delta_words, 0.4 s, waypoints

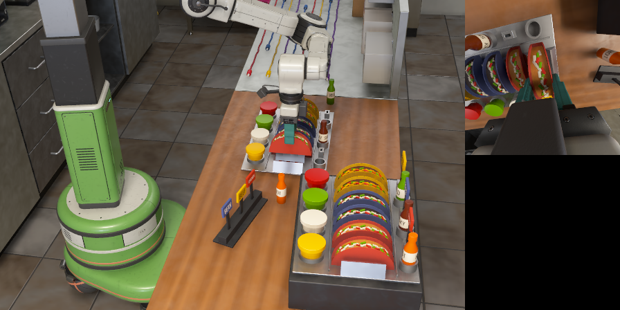R 131 982 1503, 0 100 0, -22 0 -97, 37. Base. Camera 1917, -2 57 82, 100 4 0

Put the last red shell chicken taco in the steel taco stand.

R left 3 down 36 away 1 ccw 1 close 1 B500500500
